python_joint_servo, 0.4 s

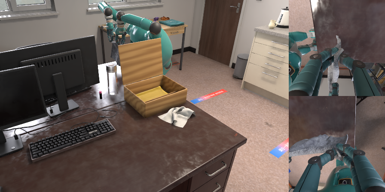R joints 161 50 -96 101 131 -77 171, 418 27 245, 0 14 -99, -6 -99 -14, 0, tips 0 -4 145, 12 6 148, -12 3 148. L joints 151 85 -87 116 -55 93 64, 419 189 248, 1 -12 -99, 100 0 1, 0, tips 0 5 146, 12 -4 147, -12 -4 148. Torso joints 324. Base. Camera 1264 1796 810, -48 -71 -51, -83 56 1
right.servo_j([2.811, 0.869, -1.683, 1.760, 2.294, -1.337, 2.992])
right.gripper.move(0.000)
right.move_thumb(0.000, -0.004, 0.145)
right.move_index(0.012, 0.006, 0.148)
right.move_middle(-0.012, 0.003, 0.148)
left.servo_j([2.632, 1.481, -1.519, 2.018, -0.964, 1.622, 1.125])
left.gripper.move(0.000)
left.move_thumb(0.000, 0.005, 0.146)
left.move_index(0.012, -0.004, 0.147)
left.move_middle(-0.012, -0.004, 0.148)
torso.move(0.324)
base.move(0.000, 0.000, 0.000)

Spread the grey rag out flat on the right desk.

right.servo_j([2.869, 0.872, -1.746, 1.794, 2.334, -1.290, 3.000])
right.move_thumb(0.000, 0.011, 0.137)
right.move_index(0.012, -0.008, 0.141)
right.move_middle(-0.012, -0.012, 0.140)
left.servo_j([2.641, 1.485, -1.519, 2.046, -0.957, 1.624, 1.149])
left.gripper.move(0.001)
left.move_thumb(0.000, -0.013, 0.136)
left.move_index(0.012, 0.011, 0.140)
left.move_middle(-0.012, 0.011, 0.140)
